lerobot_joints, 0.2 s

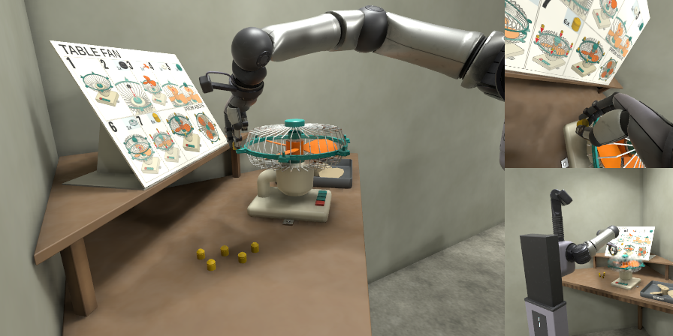R joints 114 19 66 80 -99 -92 111, 582 -74 968, 0 1 -100, 58 -82 -1, 7, tips 13 29 104, 20 48 106, 4 50 105, -8 36 46. Torso joints 714. Base. Camera 349 541 1096, 30 -92 -27, -95 -30 -4
{"j1.pos": 113.8, "j2.pos": 18.5, "j3.pos": 66.1, "j4.pos": 79.9, "j5.pos": -99.0, "j6.pos": -92.3, "j7.pos": 111.5, "grip.pos": 8, "thumb_x.pos": 12.5, "thumb_y.pos": 29.4, "thumb_z.pos": 103.8, "index_x.pos": 19.5, "index_y.pos": 48.1, "index_z.pos": 105.5, "middle_x.pos": 4.3, "middle_y.pos": 49.6, "middle_z.pos": 105.0, "ring_x.pos": -8.3, "ring_y.pos": 36.0, "ring_z.pos": 46.5, "t1.pos": 714.2, "forward.pos": 0.0, "left.pos": 0.0, "turn_left.pos": 0.0}

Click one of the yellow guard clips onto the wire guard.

{"j1.pos": 116.2, "j2.pos": 24.0, "j3.pos": 65.5, "j4.pos": 77.0, "j5.pos": -99.0, "j6.pos": -93.2, "j7.pos": 105.6, "grip.pos": 0, "thumb_x.pos": 14.5, "thumb_y.pos": 43.6, "thumb_z.pos": 98.4, "index_x.pos": 17.9, "index_y.pos": 39.4, "index_z.pos": 102.4, "middle_x.pos": 4.3, "middle_y.pos": 42.3, "middle_z.pos": 101.9, "ring_x.pos": -8.3, "ring_y.pos": 36.1, "ring_z.pos": 46.4, "t1.pos": 714.3, "forward.pos": 0.0, "left.pos": -0.1, "turn_left.pos": 0.0}
